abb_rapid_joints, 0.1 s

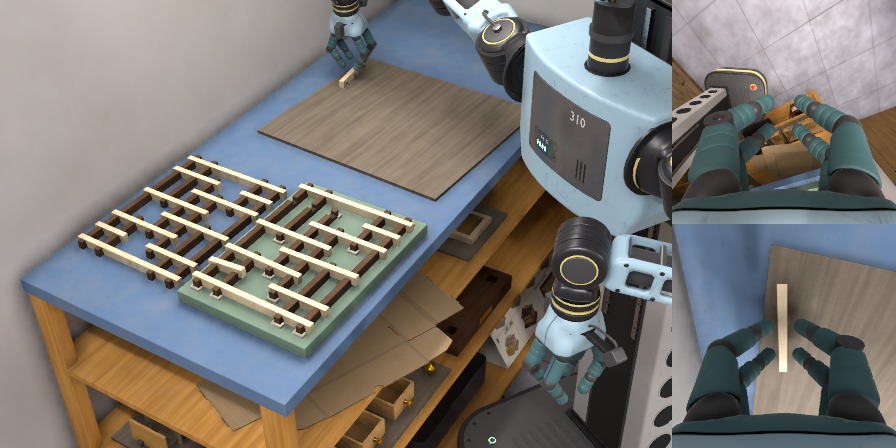R joints 63 104 -92 41 -71 75 -12, 109 -811 853, -11 -9 -99, -61 79 0, 19, tips 18 -18 131, 19 18 131, -19 18 131, -19 -18 131. L joints 72 91 -62 132 -83 97 45, 342 330 945, 1 -1 -100, 100 5 1, 20, tips 19 18 131, 19 -18 131, -19 -18 131, -19 18 131. Torso joints 626. Base. Camera 956 1053 1911, -31 -74 -60, -90 42 -6
T_ROB_R: MoveAbsJ [62.6,103.8,-92.4,41.0,-71.5,74.6,-11.5], vmax, fine, tool0;
T_ROB_R: g_MoveTo 19.4;
T_ROB_R: Set_thumb [18.4,-17.8,131.0];
T_ROB_R: Set_index [18.6,17.9,130.6];
T_ROB_R: Set_middle [-18.6,17.7,130.9];
T_ROB_R: Set_ring [-18.6,-18.1,130.9];
T_ROB_L: MoveAbsJ [72.2,90.6,-61.5,131.5,-82.8,97.2,44.6], vmax, fine, tool0;
T_ROB_L: g_MoveTo 19.6;
T_ROB_L: Set_thumb [18.8,18.0,130.8];
T_ROB_L: Set_index [18.6,-17.7,130.7];
T_ROB_L: Set_middle [-18.6,-18.0,130.8];
T_ROB_L: Set_ring [-18.6,17.7,130.5];
Set_torso [625.9];
Set_base [0.0,0.0,0.0];

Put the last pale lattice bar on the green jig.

T_ROB_R: MoveAbsJ [62.8,103.4,-93.2,40.6,-70.9,74.2,-11.7], vmax, fine, tool0;
T_ROB_R: g_MoveTo 19.0;
T_ROB_R: Set_index [18.6,17.9,130.5];
T_ROB_R: Set_middle [-18.6,17.7,130.6];
T_ROB_R: Set_ring [-18.6,-18.2,130.8];
T_ROB_L: Set_thumb [18.9,17.2,130.7];
T_ROB_L: Set_index [18.6,-17.6,130.6];
T_ROB_L: Set_middle [-18.6,-17.5,130.8];
T_ROB_L: Set_ring [-18.6,17.5,130.5];
